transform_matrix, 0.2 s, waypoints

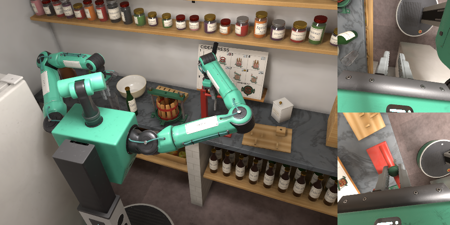R 495 -445 345, -4 -18 -98, -96 26 -1, 21. L 318 100 400, 0 -2 -100, -99 14 0, 21. Base. Camera -681 -702 1341, 67 31 -67, 32 -94 -11
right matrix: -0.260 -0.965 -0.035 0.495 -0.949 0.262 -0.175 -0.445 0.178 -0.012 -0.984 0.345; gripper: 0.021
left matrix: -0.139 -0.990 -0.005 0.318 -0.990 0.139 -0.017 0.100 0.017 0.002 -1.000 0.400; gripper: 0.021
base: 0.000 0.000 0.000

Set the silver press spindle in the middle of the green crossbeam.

right matrix: -0.244 -0.968 -0.062 0.502 -0.946 0.252 -0.204 -0.378 0.213 0.009 -0.977 0.355; gripper: 0.000
left matrix: -0.134 -0.991 -0.002 0.318 -0.991 0.134 -0.011 0.101 0.012 0.001 -1.000 0.400
base: -0.001 0.001 0.000
